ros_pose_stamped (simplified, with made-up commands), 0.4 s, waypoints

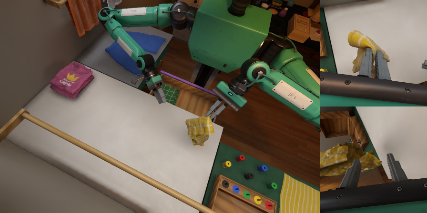R 474 -151 960, 51 72 -47, -27 -39 -88, 50. L 540 68 1123, 59 -27 -76, -41 -91 0, 8. Base. Camera 896 -35 1664, -48 -14 -87, -42 90 9
right_pose: {position: {x: 0.4741, y: -0.1506, z: 0.9596}, orientation: {x: -0.818, y: 0.259, z: -0.158, w: 0.489}}
right_gripper: {position: 0.0502}
left_pose: {position: {x: 0.5405, y: 0.0675, z: 1.1232}, orientation: {x: 0.917, y: -0.197, z: 0.338, w: 0.073}}
left_gripper: {position: 0.0077}
base: {forward: 0.0000, left: 0.0000, turn_left: 0.000}

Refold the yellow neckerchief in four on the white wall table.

right_pose: {position: {x: 0.4743, y: -0.1512, z: 0.9594}, orientation: {x: -0.818, y: 0.259, z: -0.157, w: 0.489}}
left_pose: {position: {x: 0.5280, y: 0.0398, z: 1.0751}, orientation: {x: 0.957, y: 0.013, z: 0.290, w: -0.005}}
left_gripper: {position: 0.0056}
base: {forward: 0.0001, left: 0.0000, turn_left: 0.000}
